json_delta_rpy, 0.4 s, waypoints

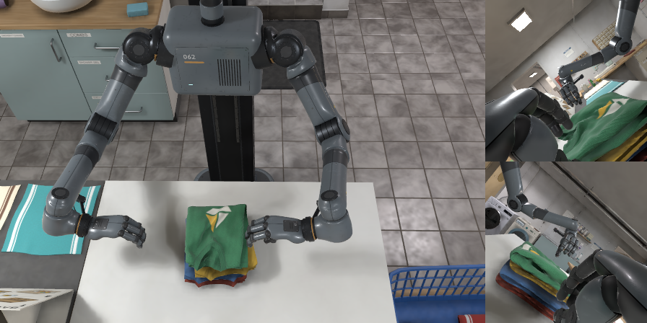R 581 -192 111, 2 57 -82, 3 82 57, 10, tips 16 33 123, 25 60 125, 6 60 124, -14 61 121. L 579 154 133, 2 -59 -81, -3 81 -59, 41, tips 17 -18 123, 26 -75 125, 6 -76 124, -15 -76 121. Base. Camera 1189 177 1284, -60 -6 -80, -6 100 -3

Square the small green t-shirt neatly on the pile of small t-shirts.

{"right": {"position": {"x": 0.1, "y": -0.2, "z": -0.1}, "grip": 0.11, "thumb": {"thumb_x": 0.1, "thumb_y": -0.3, "thumb_z": 0.1}, "index": {"index_x": 0.1, "index_y": 0.5, "index_z": 0.4}, "middle": {"middle_x": 0.0, "middle_y": -0.1, "middle_z": 0.0}, "ring": {"ring_x": -0.3, "ring_y": -0.1, "ring_z": 0.0}}, "left": {"position": {"x": -1.5, "y": 6.5, "z": -0.8}, "rotation": {"roll": 1.7, "pitch": -0.1, "yaw": 0.2}, "grip": 0.66, "thumb": {"thumb_x": 0.0, "thumb_y": 13.9, "thumb_z": 0.0}, "index": {"index_x": 1.0, "index_y": -13.9, "index_z": 0.0}, "middle": {"middle_x": 0.0, "middle_y": -13.9, "middle_z": 0.0}, "ring": {"ring_x": -1.0, "ring_y": -13.4, "ring_z": 0.0}}}
